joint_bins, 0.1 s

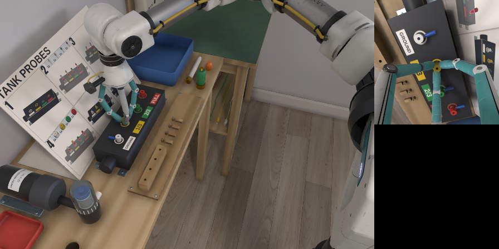R joints 111 30 -106 98 101 -80 106, 634 -94 79, 0 0 -100, 76 -65 0, 9, tips 0 -10 199, 10 6 200, -9 5 199. Torso joints 264. Base. Camera 204 397 741, 29 -61 -73, -90 -44 1

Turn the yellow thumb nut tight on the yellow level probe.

129 126 126 126 131 128 173 0 128 128 128 128 128 128 128 128 128 128 128 128 128
